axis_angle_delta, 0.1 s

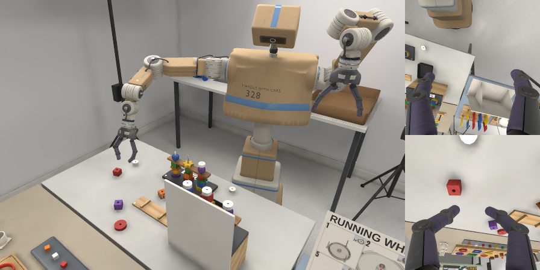R 430 -592 899, 37 -3 -93, 8 100 0, 43, tips 0 -30 146, 0 30 146. L 376 249 1238, 3 0 -100, -1 100 0, 126, tips 0 75 146, 0 -74 147. Base. Camera 1353 46 1630, -84 -24 -49, -28 96 1

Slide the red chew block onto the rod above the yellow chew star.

right position: 0.2 -3.7 -2.8; rotation: -0.09 -0.73 0.68 2.6; gripper: 4.4; thumb: 0.0 0.0 0.0; index: 0.0 0.1 0.0
left position: 0.0 0.0 0.0
base: 0.0 0.0 0.0
